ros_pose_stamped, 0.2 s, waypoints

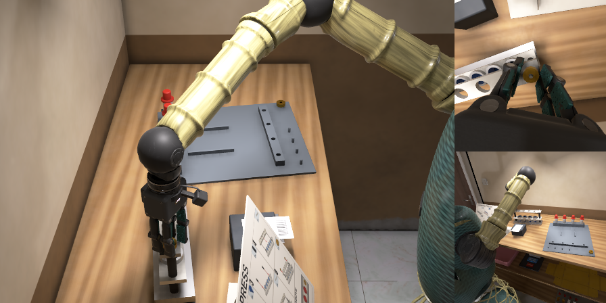R 673 290 175, 0 -1 -100, 12 99 -1, 35. Base. Camera 200 1129 1088, 31 -75 -59, -93 -37 -2
pose: {position: {x: 0.6735, y: 0.2902, z: 0.1745}, orientation: {x: -0.062, y: -0.998, z: 0.003, w: 0.000}}
gripper: {position: 0.0350}
base: {forward: 0.0000, left: 0.0000, turn_left: 0.000}

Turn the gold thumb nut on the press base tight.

pose: {position: {x: 0.6730, y: 0.2914, z: 0.1742}, orientation: {x: 0.177, y: -0.984, z: 0.002, w: 0.004}}
base: {forward: 0.0002, left: 0.0001, turn_left: 0.000}
